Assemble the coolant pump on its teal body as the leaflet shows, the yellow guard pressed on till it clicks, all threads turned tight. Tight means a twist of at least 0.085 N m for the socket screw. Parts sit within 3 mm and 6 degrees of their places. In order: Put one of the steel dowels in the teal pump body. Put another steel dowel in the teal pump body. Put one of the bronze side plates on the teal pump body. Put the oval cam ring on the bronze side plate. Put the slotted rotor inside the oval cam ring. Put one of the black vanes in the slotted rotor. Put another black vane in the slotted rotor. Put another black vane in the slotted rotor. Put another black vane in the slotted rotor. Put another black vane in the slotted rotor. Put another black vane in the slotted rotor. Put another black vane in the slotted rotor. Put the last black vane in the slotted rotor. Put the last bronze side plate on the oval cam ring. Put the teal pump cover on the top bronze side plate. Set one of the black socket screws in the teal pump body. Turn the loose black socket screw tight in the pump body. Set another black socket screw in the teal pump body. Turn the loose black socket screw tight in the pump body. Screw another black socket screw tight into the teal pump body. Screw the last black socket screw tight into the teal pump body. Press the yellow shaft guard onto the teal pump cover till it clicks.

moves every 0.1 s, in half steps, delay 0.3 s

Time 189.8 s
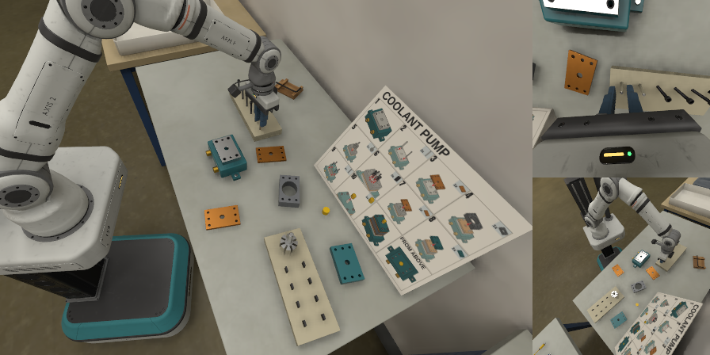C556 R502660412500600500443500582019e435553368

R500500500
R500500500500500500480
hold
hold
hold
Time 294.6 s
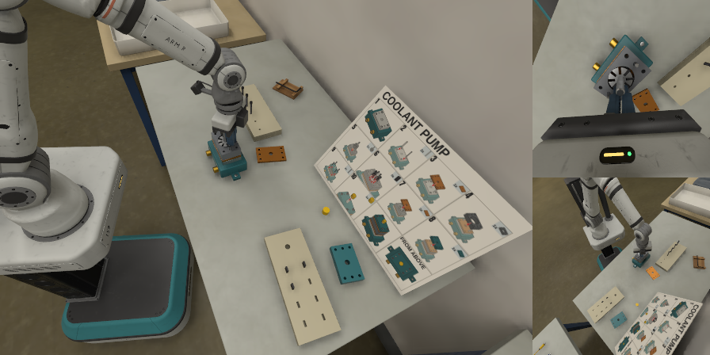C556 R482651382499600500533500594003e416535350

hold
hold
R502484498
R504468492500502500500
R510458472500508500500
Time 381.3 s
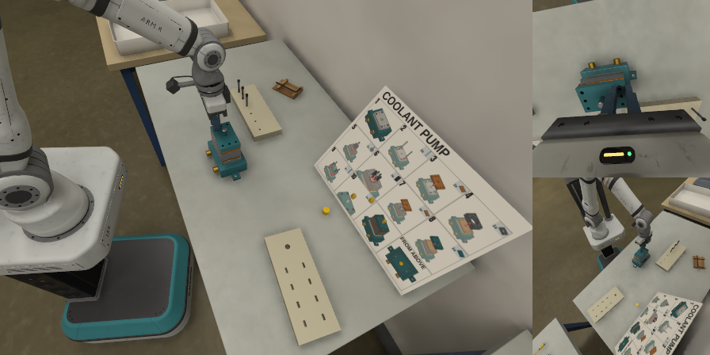C556 R469645391500600501464499593015e406531350

R534500502
R532500520
R514500526
R480500512
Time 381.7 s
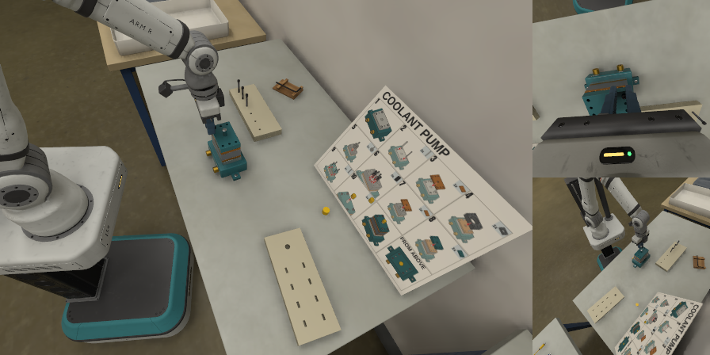C556 R467645388499600501464498593015e405530348

R464500498
R476498484
R494500476
R508498490
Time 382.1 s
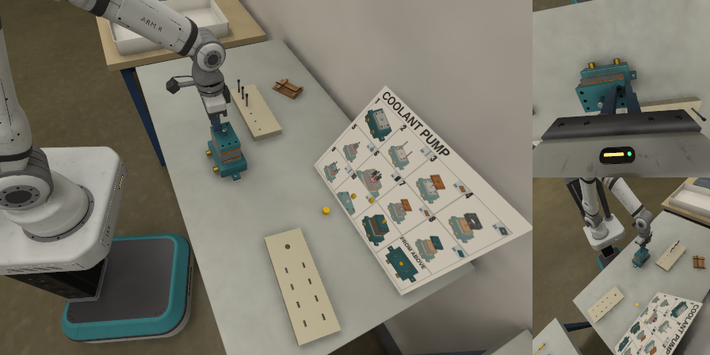C556 R469645391500600501464499593015e406531350

R514498508
R514498510
R508500506
hold
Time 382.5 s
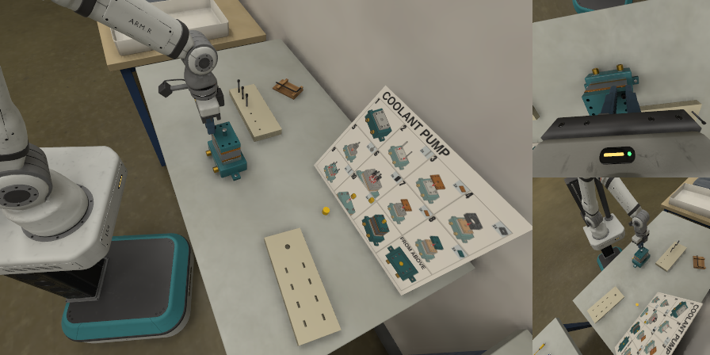C556 R467645388499600502464498593014e404530348

hold
R500500500500500500487
hold
hold
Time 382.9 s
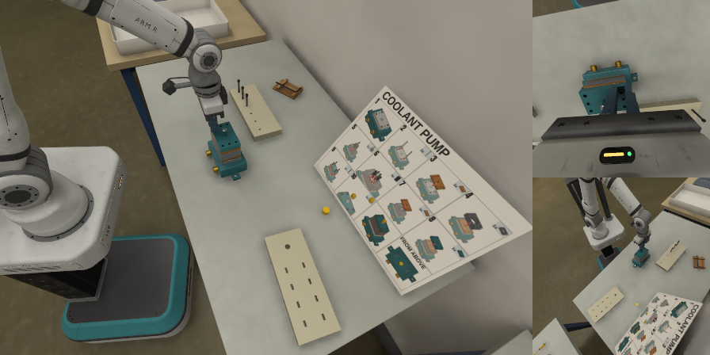C556 R468645390500600501464498593013e405531349

hold
R500500498500506500500
R500500498500532500500
R500500498500558502500
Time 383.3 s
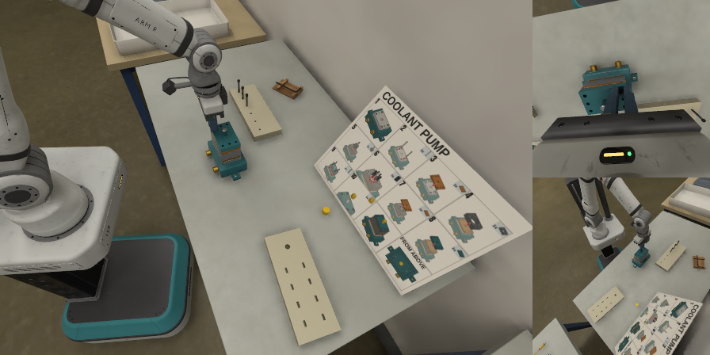C556 R468645390500600501464498593009e405531349

R500500498500554502500
R500500498500494500500
R500500498
hold
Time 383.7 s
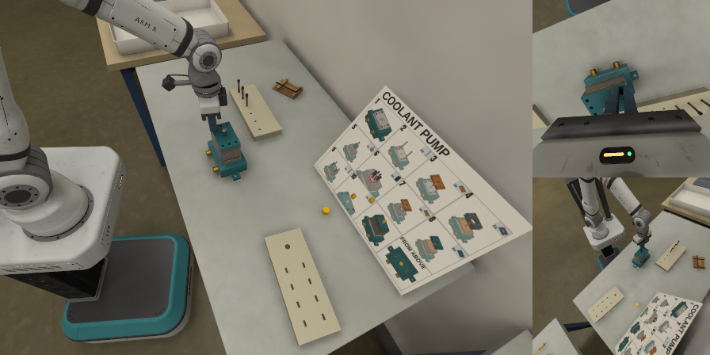C556 R468645390500600502485498599008e405531349

hold
hold
R500500500500530500500
R500500500500562500500
R500500498500574502500
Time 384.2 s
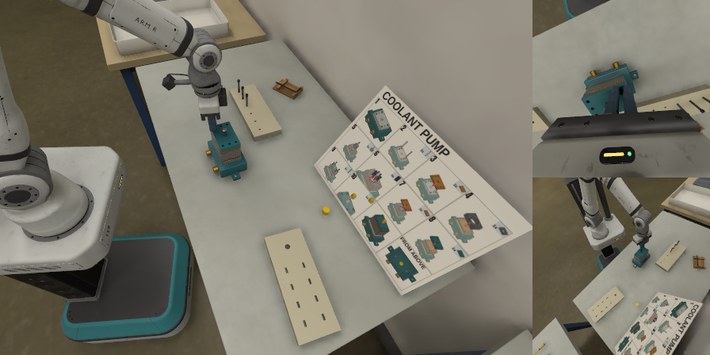C556 R468644390500600502482498598008e405531349

R500500498500574502500
R500500496500574502500
R500500496500574502500
R500500496500574502500
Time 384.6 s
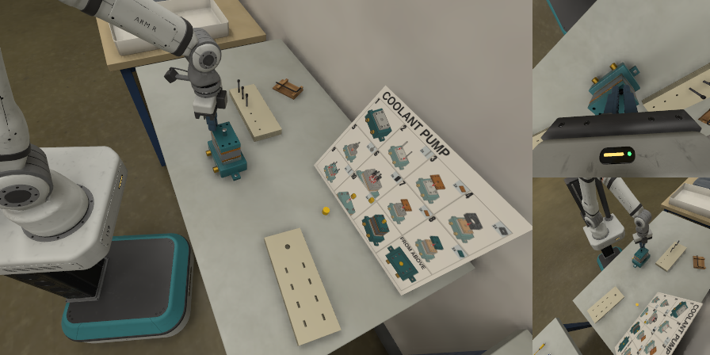C556 R468644390500600502518498598008e405531349

R498500496500568502513
R496500496500542502500
hold
hold
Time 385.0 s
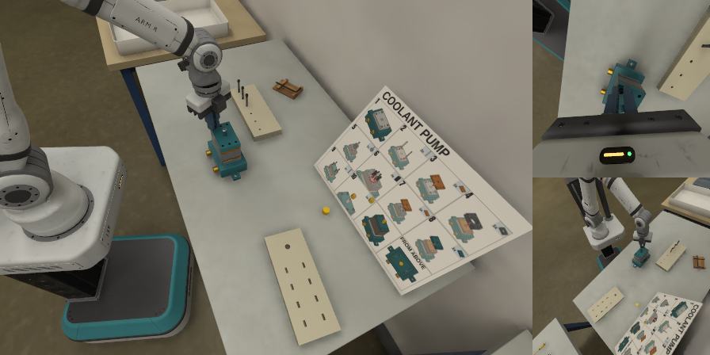C556 R469644390500600502567499574008e405531349

hold
hold
hold
hold
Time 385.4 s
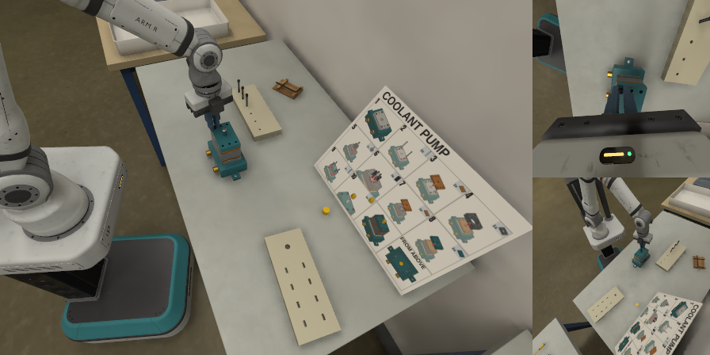C556 R469644390500600502580499560007e405531349

hold
hold
hold
R502484502500498500500
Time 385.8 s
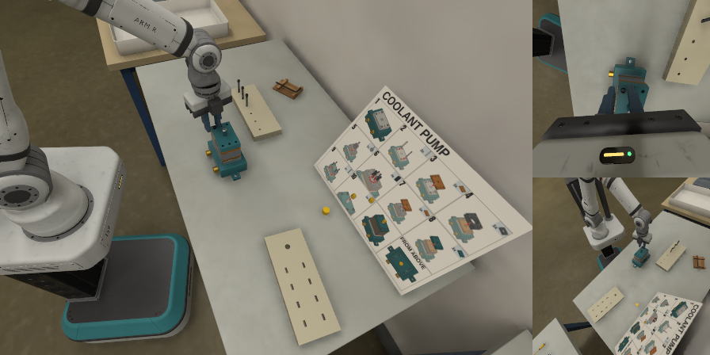C556 R468645390500600502580499560021e405531349

R506470510500492500500
R514468530500476498500
R524474556498458500503
R536488582498434500500
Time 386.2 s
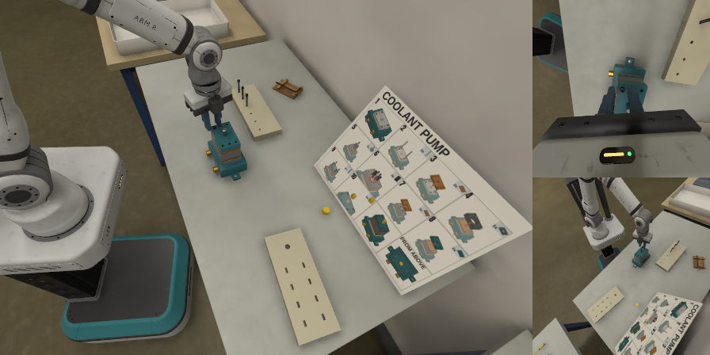C556 R469642390499600502579499561021e405530349

R543500598498412500500
R545510604498400498500
R547516606500396498500
R547524606500398498500
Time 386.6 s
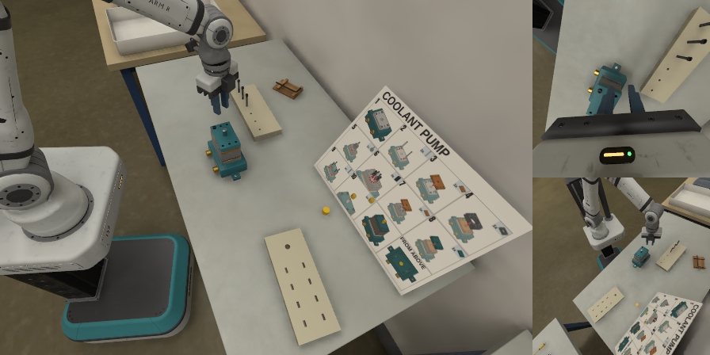C556 R475638404499600501549500587024e408533354

R545532602500402498500
R536540586500420500500
R528542562502444500500
R516538534502468498500
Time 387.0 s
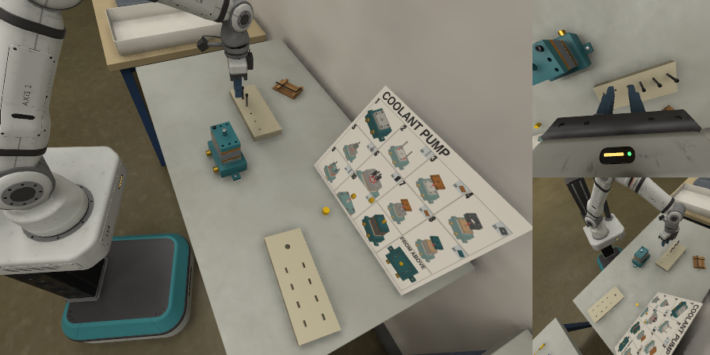C556 R485642427500600499475501597024e420544369

R508528514502484498500
R502514504
hold
hold
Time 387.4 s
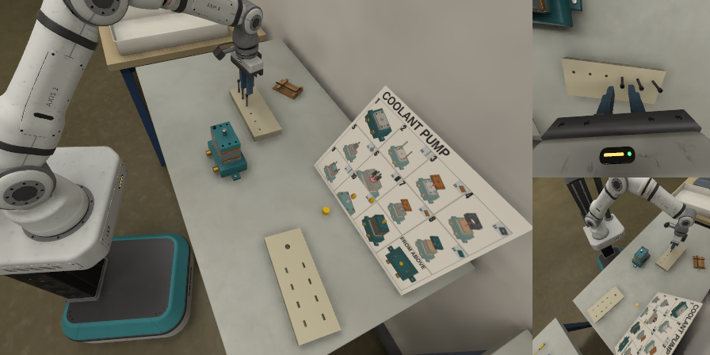C556 R490651439500600499441501581024e428555379

hold
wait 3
R498508500
R498516500
R500520500
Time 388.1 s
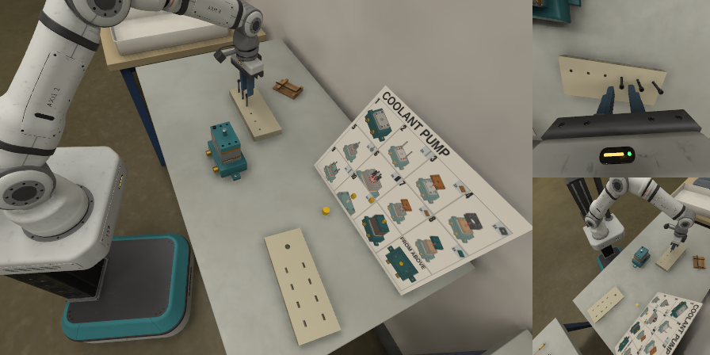C556 R490652439500600500440500580024e429555380

R500516500
hold
hold
R500500500500500500475
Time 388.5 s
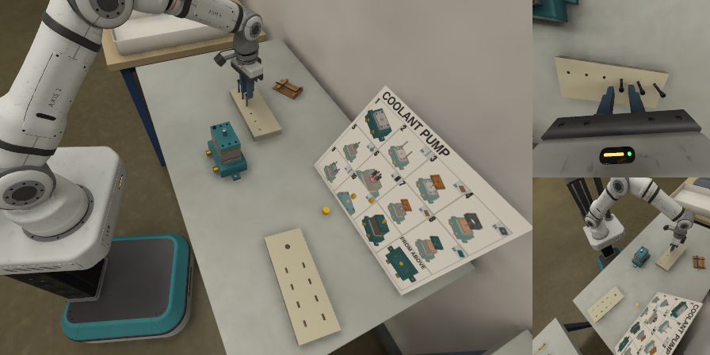C556 R490655439500600500440500580024e429556381

hold
hold
hold
hold
hold
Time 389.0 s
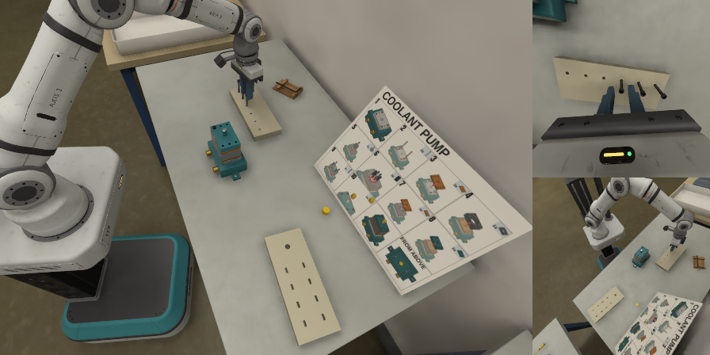C556 R490656439500600500440500580019e429557381

hold
hold
R500484498
R500468498
R500456496500498500500
